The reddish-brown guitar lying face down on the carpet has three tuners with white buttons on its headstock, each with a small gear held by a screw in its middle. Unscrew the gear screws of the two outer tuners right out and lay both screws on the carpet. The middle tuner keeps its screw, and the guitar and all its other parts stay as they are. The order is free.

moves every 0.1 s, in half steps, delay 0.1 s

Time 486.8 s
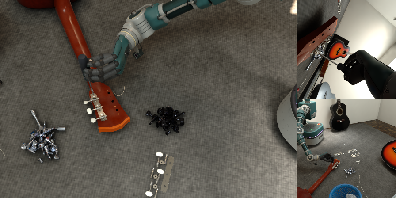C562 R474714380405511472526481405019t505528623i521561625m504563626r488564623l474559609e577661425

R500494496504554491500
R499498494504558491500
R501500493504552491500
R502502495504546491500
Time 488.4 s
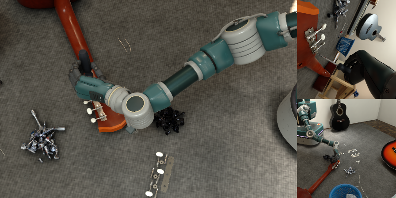C562 R472715382487527595401505485019t504528623i521561625m504563626r487564623l473563609e572677380

R501496502504524498500
R502496499
R501496502501502502500
hold
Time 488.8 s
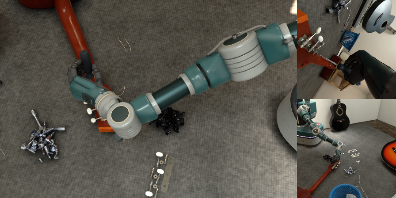C562 R473715382498526597400507496019t504528623i521561625m504563626r487564623l473563609e569672370

hold
hold
R499496498
R497496499
R499498498
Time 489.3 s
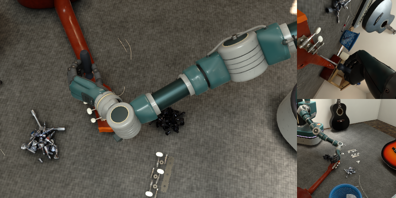C562 R472715382498526597400506496019t504528623i521561625m504563626r487564623l473563609e569671369

hold
R502500499
R502500499
R502502499
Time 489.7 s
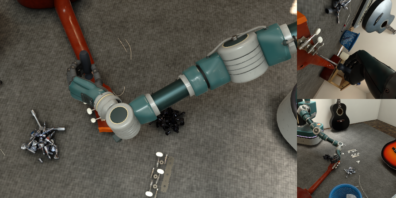C562 R472715382498526597400506496019t504528623i521561625m504563626r487564623l473563609e568671369

R502502499
R502502499
R502502499
hold
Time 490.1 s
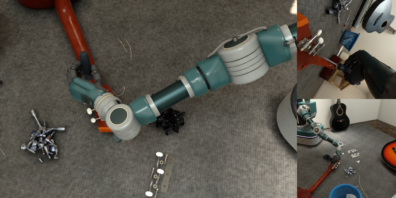C562 R472716382498525597400506496018t503529623i521561625m504563626r487564623l473563609e568670367

hold
hold
R502502499499496503500
R504502498499492503500
R504502500499486503500
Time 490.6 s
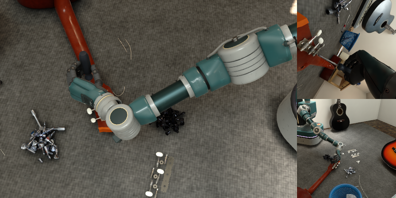C562 R472716382496526597400505494018t503529623i521560625m504563626r487565623l473563609e569672370

R504502500499478503500
R507504501497468504500
R507504501497458506500e531530610
R510502502495448507500
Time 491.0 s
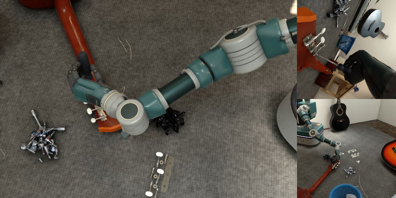C562 R472716382478526594403502476018t503529623i521560625m504563626r487565623l473563609e575680388

R510502502496440509500
R512502501494436510500
R510502502494436510500
R511502503494436510500
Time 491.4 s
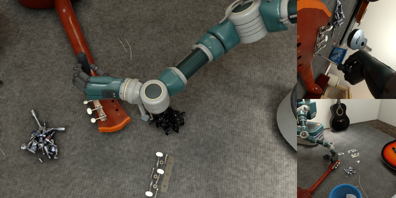C562 R472715381439526575421494438018t503529623i521561625m504563626r487564623l473563609e582678414

R509502504495436512500
R509502504496440509500
R508502503497446508500e510464549
R506502503497452508500e495458534
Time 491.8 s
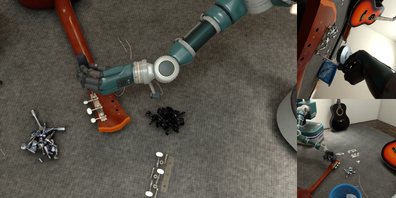C562 R473715380412522542455487412018t503529623i521561625m504563626r487564623l473563609e586670428

R506502503497454506500
R505500504497454506500t507522494r500495499
R506500506497450508500
R506500506496444509500
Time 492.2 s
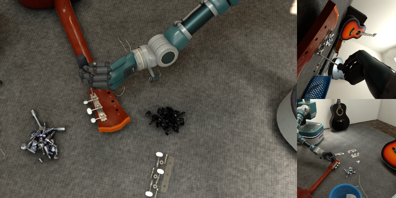C562 R473715380402517511486483402019t504528623i521561625m504563626r487564623l473563609e582662432

R506500506497442508500
R505502504497446506500
R505502504498456505500
R504500503499468503500
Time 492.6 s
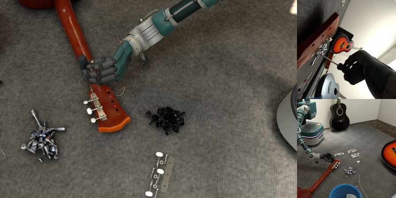C562 R474715380404511473524480405019t504528623i521561625m504563626r487563623l473563609e576662423

R504500500499480503500
R504500498499490503500
hold
hold
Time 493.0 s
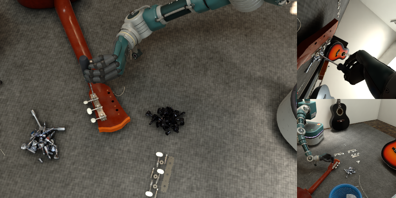C562 R474715380408509461537481409019t504528623i521561625m504563626r487563623l473563609e574665417

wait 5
Rt506523493r501495498
hold
R503496501
R501490502502500499500
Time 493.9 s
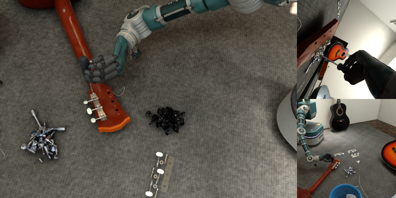C562 R474715380408509461537481409019t504528623i521561625m504563626r487563623l473563609e574665417

R498486501502512499500
R497486499504528498500t505522493r500497499
R498490496502542495500e529466564
R500494496503552492500
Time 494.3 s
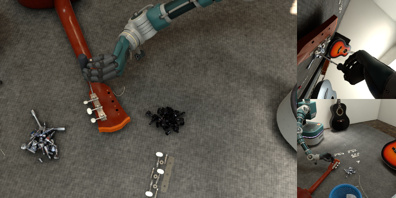C562 R473713380403512477520481404019t504528623i521561625m504563626r487563623l473563609e578659428

R499496494504558491500
R501498493506554490500
R501500493504548491500
R500498496503544494500e525546491
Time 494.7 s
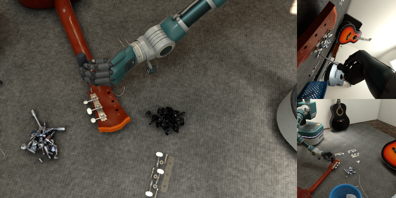C562 R473713380403519515482484403019t504528623i521561625m504563626r487564623l473563609e584663433

R498498496503542494500
R496496497505546493500
R495498496504554491500
R495498496506562490500
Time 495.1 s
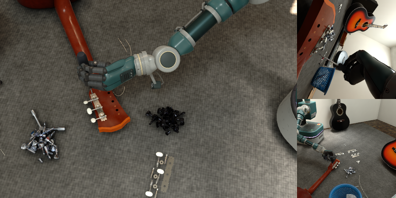C562 R472713381414523546450488414019t504528623i521561625m504563626r487564623l473563609e585670427

R494500497507570487500
R492500497508582485500
R491498496508582485500
R494498494507574487500t504522494r501496499
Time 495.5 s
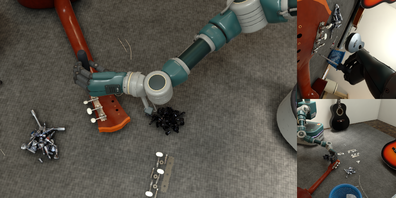C562 R472714382453527584413498452019t504528623i521561625m504563626r487564623l473563609e578679404

R495496498506568490500
R496496500505556493500
R497496499506544494500
R500496500505528497500
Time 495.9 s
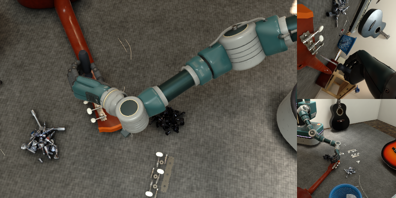C562 R472715382492526596401506490019t504528623i521561625m504563626r488564623l473563609e570674375

hold
R501496502
hold
hold
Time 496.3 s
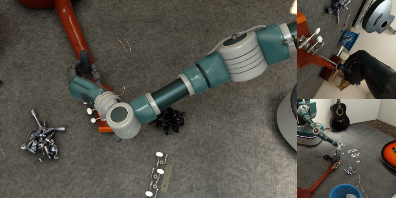C562 R472715382497525597400507496019t504528623i521561625m504563626r488564623l473563609e568671370

hold
R502496499
R501498497
hold
R502500499
hold
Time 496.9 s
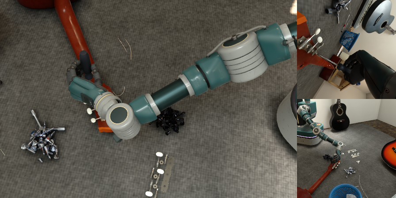C562 R472715382497525597400507496019t504528623i521561625m504563626r488564623l473563609e568671369

R502500499
R502500499
R502502499
R502502499
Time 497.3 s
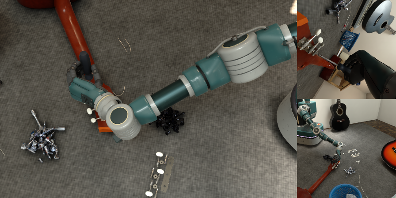C562 R472715382497525597400507496019t504528623i521561625m504563626r488564623l473563609e568671368

R502502499499502503500
hold
hold
R504502500
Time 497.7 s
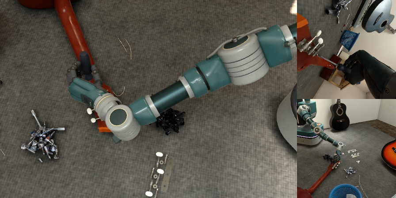C562 R472716382498525597400505497019t503528623i521560625m504563626r487564623l473563609e568670367

hold
hold
R502502499500496500500
R504502498498490501500
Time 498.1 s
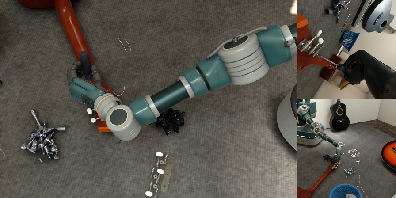C562 R472716382498525597400505496019t503528623i521560625m504563626r487564623l473563609e568671368

R504502500498484501500
R504504500496478502500
R506504499497468504500
R509504500497458506500e530528608
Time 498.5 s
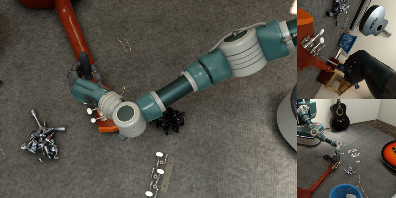C562 R472716381485526595401503483018t503528623i521560625m504563626r487564623l473563609e573678382

R510504502496448509500t507522494m501493498
R510504502496440509500
R513504502496436509500
R513502502494436510500
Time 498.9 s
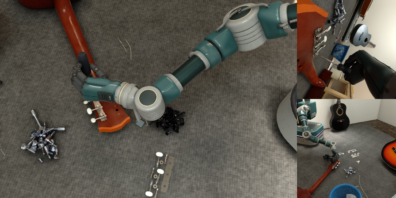C562 R472715381449526582415496448019t503528623i521560625m504563626r487564623l473563609e580679408

R511502503494436510500
R511502503494436510500
R509502504496440509500
R509502504497446508500e510464549
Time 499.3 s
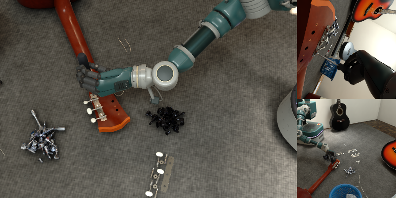C562 R473715380417523550447488416019t504528623i521560625m504563626r487564623l473563609e585671427

R506502503497450508500e495458534
R507502505497452506500
R506502506497452506500
R506502506497450506500
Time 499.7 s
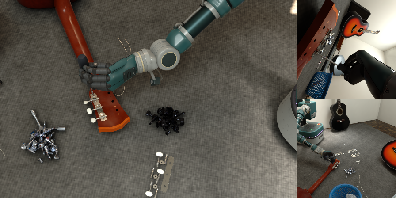C562 R474715380403519518479484404019t504528623i521560625m504563626r488564623l473563609e584663432

R506502506497444508500
R506502506497442508500
R506502506497446506500
R505502504498456505500
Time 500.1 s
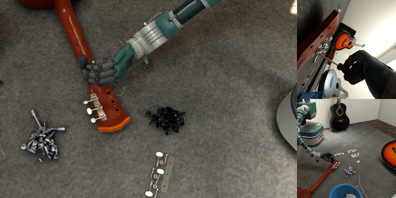C562 R474715380403512480517481403019t504528623i521561625m504563626r488563623l473563609e578661426

R504502503499468503500
R504502500501480502500
hold
R504502498500498500500
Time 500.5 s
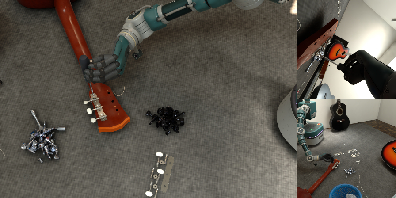C562 R475715380408509461536481409019t504528623i521561625m504563626r488563623l473563609e574664418

hold
hold
R503494501
R501488502503502501500
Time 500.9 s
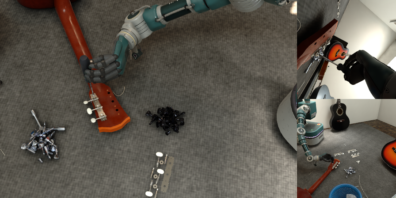C562 R475715380408509461536480409019t504528623i521561625m504563626r488563623l473563609e574664418

R499486503504516498500
R497486499503532496500
R500492496503544494500e526470558
R501496493504554491500e526484545
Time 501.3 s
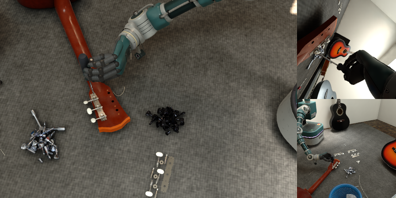C562 R474713380404512476522481404019t504528623i521561625m504563626r488563623l473563609e578659429

R501498493504558491500
R501498493504552491500
R499500494504546491500
R497498495505544493500e519544488
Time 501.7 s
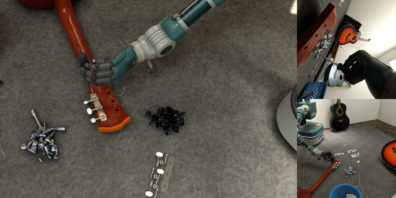C562 R473713380403519514483484403019t504528623i521561625m504563626r488563623l473563609e584663433

R498498496503544494500
R495496496505550493500
R495498496506560490500
R494500494507568487500
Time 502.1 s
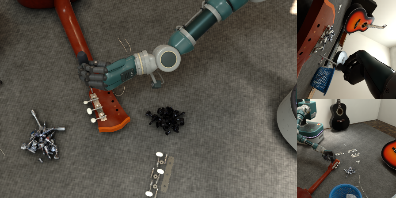C562 R473713381414523545451488414019t504528623i521561625m504563626r488563623l473563609e584670426

R494500497506578486500
R491500496508584485500
R493498495509578486500
R494498497508570489500
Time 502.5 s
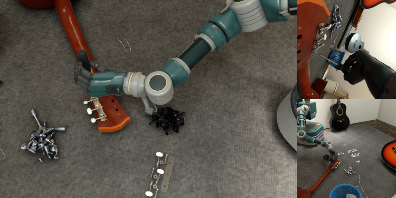C562 R472714382453527584412498452019t504528623i521561625m504563626r488563623l473563609e577679400

R493496499506562490500
R495496498505550493500
R499496498504538495500
hold
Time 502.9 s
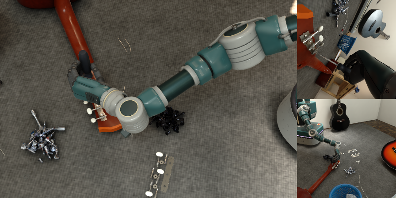C562 R472714382492526596401507490019t504528623i521561625m504563626r488563623l473563609e569673373

R500496500501506502500
hold
R501496502
hold
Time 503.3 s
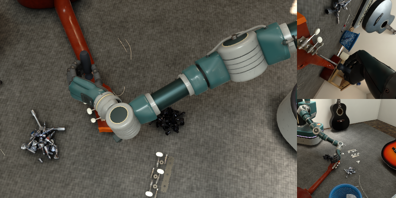C562 R472715382498526597400507496019t504528623i521561625m504563626r488563623l473563609e568671370

hold
hold
R503496501
R504498500
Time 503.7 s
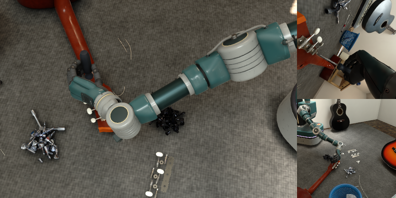C562 R473714382498526597400506496019t504528623i521561625m504563626r488563623l473563609e568671370

hold
R503500501
hold
R502500499
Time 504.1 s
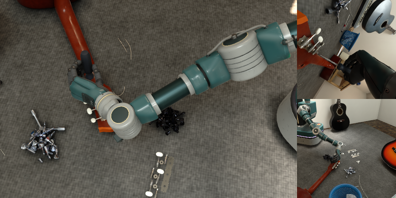C562 R473715382498526597400507496019t504528623i521561625m504563626r488563623l473563609e569672371

R502500499
R502500499
R502502499
R502504499501500502500
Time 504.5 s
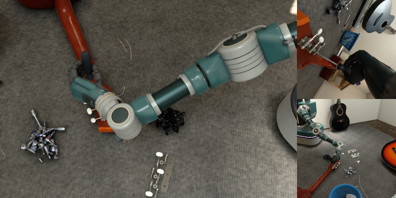C562 R473715382498526597400506496019t504528623i521560625m504563626r488563623l473563609e569671370

hold
hold
hold
R504502498498498501500
R504502498498492501500
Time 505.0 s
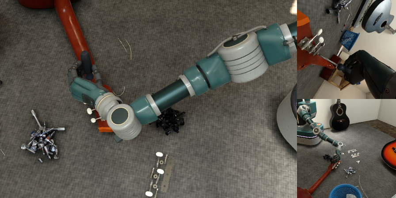C562 R473716382497525597400505496019t504528623i521560625m504563626r488564623l473563609e569672370

R504502500498484501500
R506504499499478503500
R506504499498468505500
R509504500497458506500e529526607
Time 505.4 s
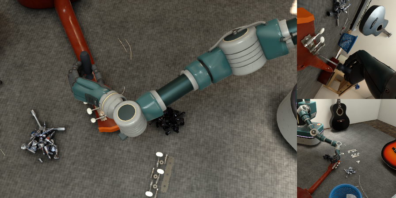C562 R473715382485526595401503483019t503528623i521560625m504563626r488564623l473563609e573678383

R510504502495448507500e535514626
R510504502494440510500e535498631
R513504502494436510500
R513504502496436509500
